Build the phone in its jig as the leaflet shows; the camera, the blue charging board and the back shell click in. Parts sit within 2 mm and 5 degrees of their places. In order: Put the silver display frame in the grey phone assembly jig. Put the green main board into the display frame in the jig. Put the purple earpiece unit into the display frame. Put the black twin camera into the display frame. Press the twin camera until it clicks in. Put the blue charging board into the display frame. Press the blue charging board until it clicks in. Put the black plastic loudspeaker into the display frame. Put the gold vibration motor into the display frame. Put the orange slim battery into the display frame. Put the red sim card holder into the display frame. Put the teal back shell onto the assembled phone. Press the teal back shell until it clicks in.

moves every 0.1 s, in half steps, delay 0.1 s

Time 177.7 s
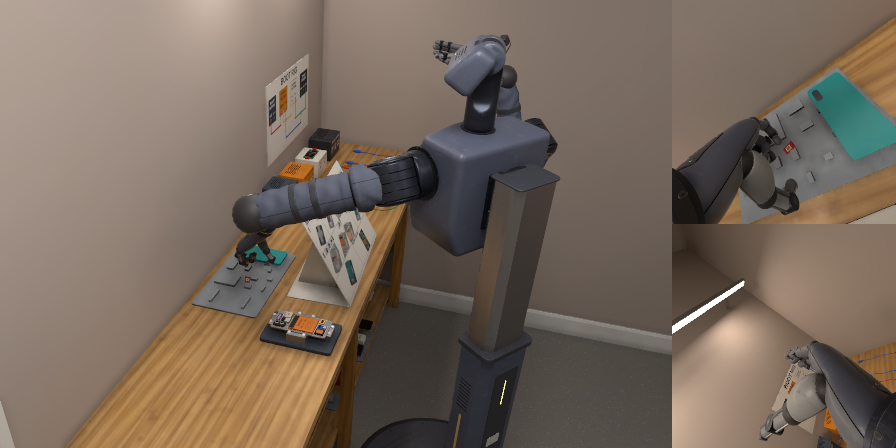C530 R589625738401489509510495599096t515488623i521606624m504606625r487607622l472604602e654709694 L459769649522597496596478481037t515489612i515418613m506456574r490460566l479461560e467681573

hold
L500498500
hold
hold
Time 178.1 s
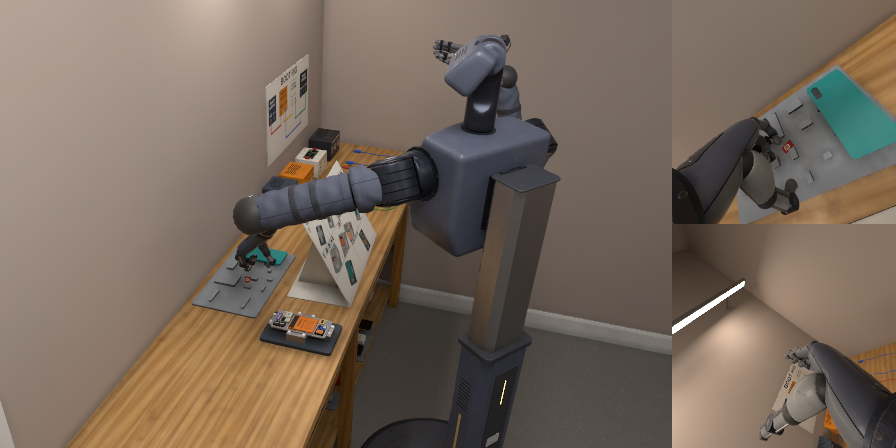C530 R589625738401489509510495599096t515488623i521606624m504606625r487607622l472604602e654709694 L459769649522597496595477481037t515489612i515418613m506456574r490460566l479461560e467681573

hold
L498498499
hold
hold
